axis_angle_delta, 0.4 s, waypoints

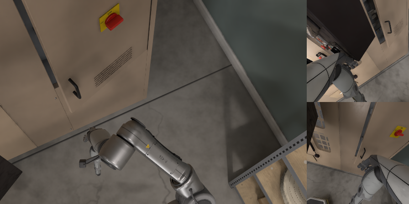R 381 -393 1272, -16 30 -94, 96 -18 -22, 104, tips 9 -10 133, 25 112 135, 7 113 135, -11 113 131. L 337 -30 1219, 0 0 -100, -100 0 0, 104, tips 9 10 133, 25 -112 135, 6 -113 135, -11 -113 131. Camera 72 -379 2569, 28 -20 -94, -45 -89 5

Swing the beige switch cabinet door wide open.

right position: 3.1 1.4 -2.6; rotation: 0.67 0.45 -0.60 29.1
left position: 0.0 0.0 0.0
